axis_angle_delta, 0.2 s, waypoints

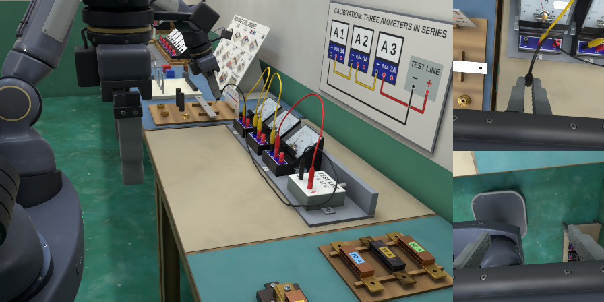R 259 -281 283, 0 0 -100, 0 -100 0, 110. L 560 428 129, 36 0 -93, 0 -100 0, 10. Base. Camera 234 -734 479, 27 87 -40, 96 -28 3

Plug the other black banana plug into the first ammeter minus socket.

right position: 0.0 0.0 0.0
left position: 3.2 0.5 -0.5; rotation: 0.00 -1.00 0.00 13.8; gripper: 0.0
base: 0.0 0.0 0.0
